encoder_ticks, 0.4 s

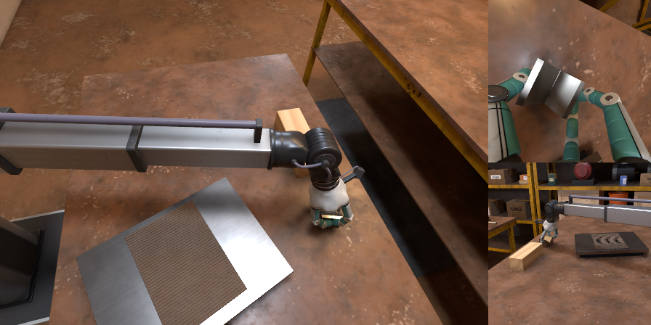R joints 14 226 226 -13 -69 96, 988 -288 43, 29 -28 -91, -34 -92 18, 49, tips 0 -69 146, 7 12 142, -8 11 143. Torso joints 589. Camera 673 -483 677, 17 54 -82, 97 -24 4
2209,226,226,1905,1259,3144,49,0,-69,146,7,12,142,-8,11,143,589

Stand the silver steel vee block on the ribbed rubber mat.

2210,225,225,1910,1262,3142,34,0,-39,146,1,-7,134,0,-6,134,604
